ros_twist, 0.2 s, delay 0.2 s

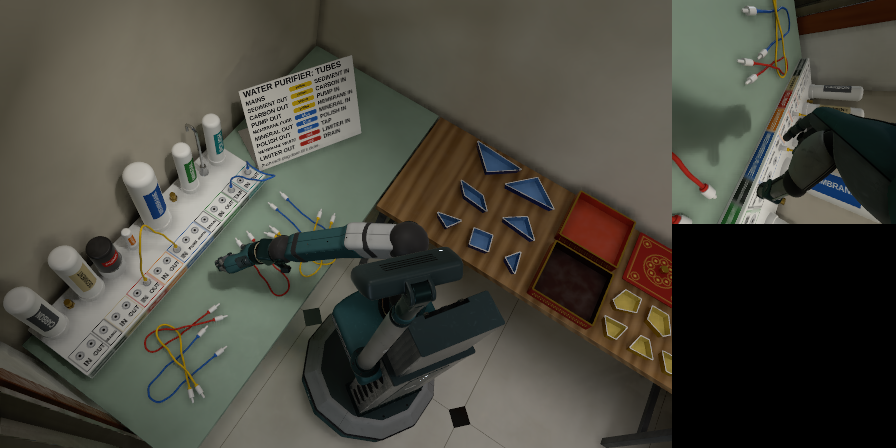R 367 445 128, 68 8 -73, -22 97 -9, 50, tips 15 3 124, 16 91 125, 6 44 74. Base. Camera -260 534 1580, 38 -26 -89, -37 -92 11

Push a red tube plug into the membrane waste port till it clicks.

twist: {linear: {x: 0.056, y: -0.153, z: -0.039}, angular: {x: -0.16, y: 0.13, z: -0.30}}
gripper: {position: 0.049}
thumb: {thumb_x: 0.000, thumb_y: 0.000, thumb_z: 0.000}
index: {index_x: 0.000, index_y: 0.000, index_z: 0.000}
middle: {middle_x: 0.000, middle_y: 0.000, middle_z: 0.000}
cmd_vel: {linear: {x: 0.000, y: 0.000}, angular: {z: 0.00}}
